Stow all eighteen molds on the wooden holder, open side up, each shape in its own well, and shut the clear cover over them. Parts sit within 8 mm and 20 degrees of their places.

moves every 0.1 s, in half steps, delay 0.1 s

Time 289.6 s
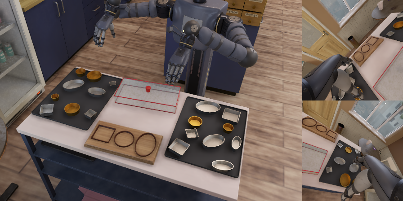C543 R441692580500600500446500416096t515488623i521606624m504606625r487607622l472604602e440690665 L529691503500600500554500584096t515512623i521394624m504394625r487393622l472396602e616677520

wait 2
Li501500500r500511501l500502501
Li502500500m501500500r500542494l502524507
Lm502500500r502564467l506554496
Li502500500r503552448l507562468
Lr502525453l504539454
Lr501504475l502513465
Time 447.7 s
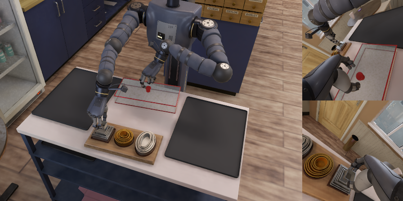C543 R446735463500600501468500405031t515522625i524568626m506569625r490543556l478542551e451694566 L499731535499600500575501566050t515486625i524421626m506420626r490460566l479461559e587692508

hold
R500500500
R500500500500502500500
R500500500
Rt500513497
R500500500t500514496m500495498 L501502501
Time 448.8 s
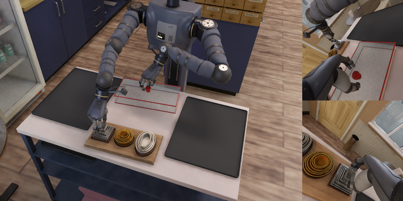C543 R445739463499600500469500405031t515523624i524568626m506569625r490543556l478542551e451695566 L499737536500600500575500566050t515486625i524421626m506420626r490460566l479461559e586694509

R501512501t501511498i499494499m500495499e499502501 L500518500t500496500i500505500m500505500
Rt500504500i500498500m500498500e499498501 L500508500t500495500
R500502500t500499500i500501500m500501500 L500504500i500506500m500505500
R500500500t500498500i500502500m500502500 Lt500494500i500506500m500506500
Rt500497500i500503500m500504500 Li500506500m500506500
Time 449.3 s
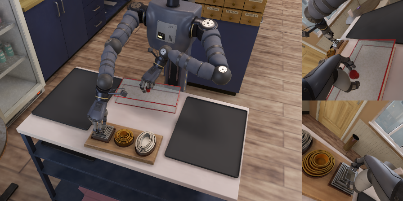C543 R445741463500600500469500405033t515521625i524569626m506570626r490543556l478542551e451694566 L499740536500600500575500566040t515481625i524426626m506425626r490460566l479461559e587696509

Rt500496500i500504500m500504500 Lt500494500i500506500m500506500
R500498500t500496500i500507500m500505500r500498503l500499501 Lt500494500i500506500m500506500
R500486500t500498500r500497504l501498505 Lt500494500i500506500m500506500
R500472500r500498506e489476503 Lt500494500i500506500m500506500
R499458501l500499503e484466501 Lt500499499i500507499m500503499
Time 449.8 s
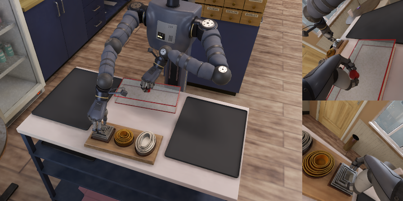C543 R445740463500600500469500405044t515517624i524577626m507576626r490541559l479540554e451694566 L499740536500600500575500566024t515474625i524435626m506434626r490460566l479461559e587696509

R499456501r500500502l500500502e490470501 Lt500494498i499503499
R501472501i500499500r500500502l500500502e494480500 Lt501488497i499504499m500504498r500500498l500500498
R500490500r500500502 Lt502482495i498505498m500506497r500500497
Rr500500502l500500502 Lt502487497i499504498m500505498l501500497
Rr500500502 L500498500t501489497i499505498r500500497
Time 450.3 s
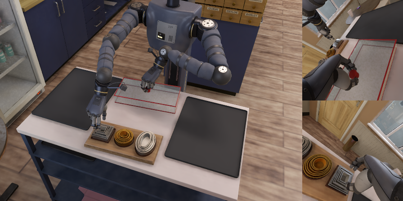C543 R445733463499600500469500405044t515517624i524576626m507576626r490540564l478539558e449688566 L499740536500600500575500566020t515472624i524437626m506436625r490460564l479461558e587696509

Rr500500502 L500490500t501490498r500500497l501499497
Rl501500501 L501478501
L501460501r500500497l500500498
L499446501l500500498
L499436501t501488497i499506499m500505498r500499497l500500498
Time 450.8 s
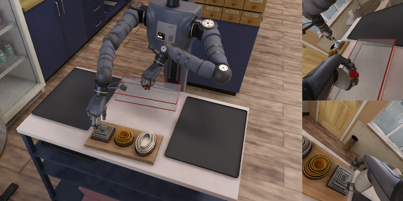C543 R445733463500600500469500405044t515517624i524576626m507576626r490540566l479539559e449688566 L499734536500600500575500566021t515472625i524436625m506436625r490460560l479460554e587694509

L500434500t501487496i499507498m500506498l500499498
L500442500t501485496m500507498r500499498
L500454500i499507498r500499498l500499499
L500474500t501486496l500499499
L500490500r500499499
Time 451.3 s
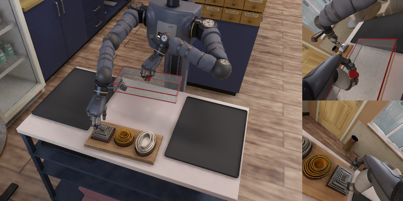C543 R445733463500600500469500405044t515517624i524576626m507576626r490540566l479539559e449688566 L499720536500600500575500566020t515471624i524437625m507436625r490459557l478459552e585686508

hold
hold
R489492514 L493500484
R473486530 L487500467e507494501
R454484548 L482500450
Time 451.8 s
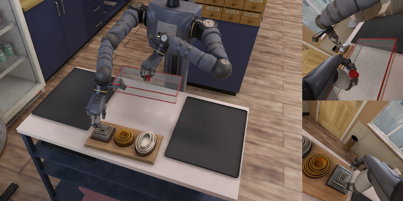C543 R444731465499600500469500405044t515517624i524576626m507576626r490540566l479539559e447688567 L498720534500600501575500566019t515471624i524437625m507436625r490458556l478459551e585685508

R445482561 L476498436
R436480569 L474498425500502500500
R433480575 L474498419
R432482576 L474500419
R430484577 L474500419499502501500e494498500
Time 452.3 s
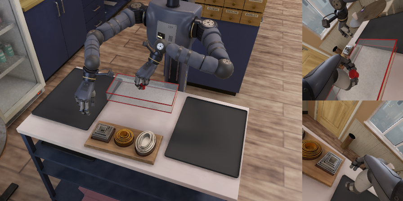C543 R428727482499600500469499405044t515517624i524576626m507576626r490540566l479539559e424691582 L492720515501600501576499565019t515471624i524437625m507436625r490458556l478459551e587686508

R429484576 L472498418e490494499
R429484576e446496573 L472498418
R430486575e451492576 L471498419
R430486575 L472498418499502499500
R430490577 L474500419
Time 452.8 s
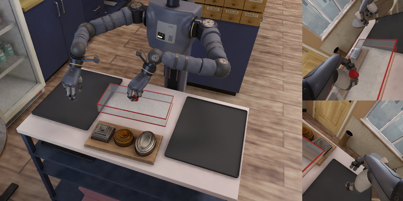C543 R409723502499600500469499405044t515517624i524576626m507576626r490540566l479539559e408691602 L484720492501600501577499564019t515471624i524437625m507436625r490458556l478459551e583685507

R430488577 L472498418
R430488575 L471498419499500501500
R430490575 L471498419
R430492577 L472498418499502501500
R430494577 L472500421
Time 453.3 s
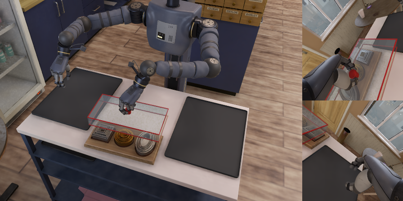C543 R390720523499600500469500405044t515517624i524576626m507576626r490540566l479539559e400691622 L476720470501600501577498563019t515471624i524437625m507436625r490458556l478459551e572685508

R436494572e488488562 L478514432
R440496565 L481528446
R450496555 L489540469t503487496m499507497r499499499
R460500545 L496542490
R472502534 L500536500
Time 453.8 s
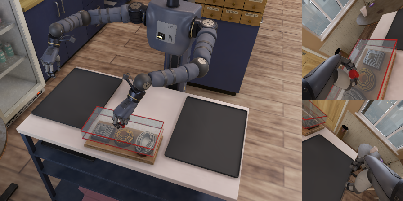C543 R374719541500600500469500405044t515517624i524576626m507576626r490540566l479539559e398689639 L471727456501600501578499563019t515471624i524437625m506436625r490458556l478459551e558686510

R480502523 L501524501
R489502511 L501512501
R497500503 L500504500
Lt500487497
hold
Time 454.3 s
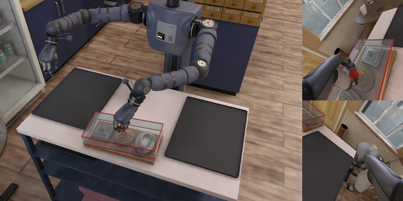C543 R370719545500600500469500405044t515517624i524576626m507576626r490540566l479539559e398689643 L471732456501600500578499563019t516471624i524437625m506437625r490457556l478459551e559689510

hold
hold
L500502503501504501500
L500508503503506500500
L501512501503506500500
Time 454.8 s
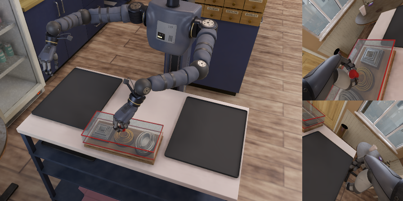C543 R370719545500600500469500405044t515517624i524576626m507576626r490540566l479539559e398689643 L471732456500600501579499561019t515471624i524437625m506437625r490457556l478459551e559690510

L500512503
L501512501
L500512500e500500500
L500512500e500500500
L500508500e500502500
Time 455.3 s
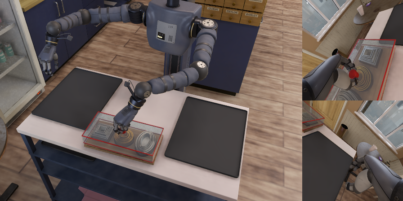C543 R370719545500600500469500405044t515517624i524576626m507576626r490540566l479539559e398689643 L471736456500600502580498560019t515471624i524437625m506437625r490457556l478459551e559691511

L501508501e499504499
R500500500499500499500 L500506500t500489497i499505498m500504498
Lt500497499i500502499m500501499
L500504500t500501500i500499500m500499500
Lt500502500i500498500m500498500
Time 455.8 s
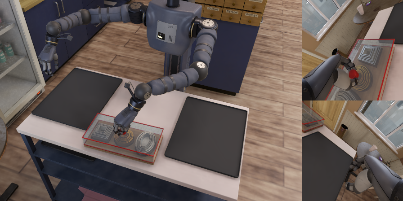C543 R370719545500600500469500405044t515517624i524576626m507576626r490540566l479539559e398689643 L471737456501600502580498560021t515473624i524437625m506436625r490457556l478459551e558692511

Lt500503500i500496500m500497500
Lt500504500i500495500m500495500
Lt500511500i500488501m500488501r500501504l500500503
Lt500511500i500488501m500488501r500501503l500501503
Li500491500r500502507l501502506
Lr500501504l501501503
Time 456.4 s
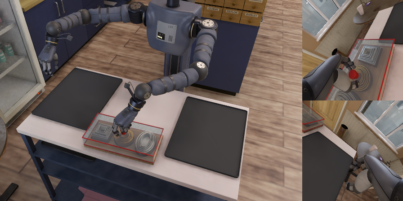C543 R370719545500600500469500405044t515517624i524576626m507576626r490540566l479539559e398689643 L471738456500600502580498560042t515482624i524425626m506425625r490458558l478459553e558692511

Ll500500503
Lr500500502l500500502
hold
Lr500500502
Lr500500502l501500501
hold
hold
Lr500500501l500501501
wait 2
L500496500
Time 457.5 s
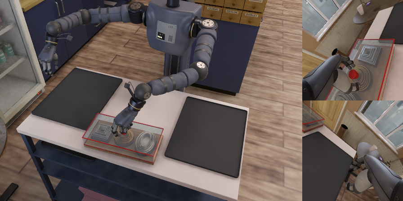C543 R370719545500600500469500405044t515517624i524576626m507576626r490540566l479539559e398689643 L471738456501600502580498560050t515486624i524421625m506421626r490459566l478461560e558692511

L500480500
L500462500
R501498501 L501446501
L501442501
L500462500
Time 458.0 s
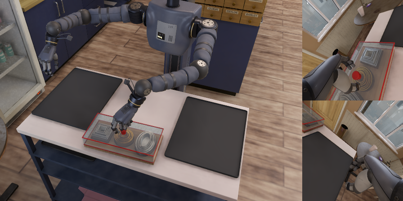C543 R370719545500600500469500405044t515517624i524576626m507576626r490540566l479539559e398689643 L471730456500600502580498560050t515486624i524421625m506421626r490459566l478461560e559689510

L499488501
hold
L500500500
L504498501t500503500i500496500m501495500
L518492507t500510500i500490500m501489500
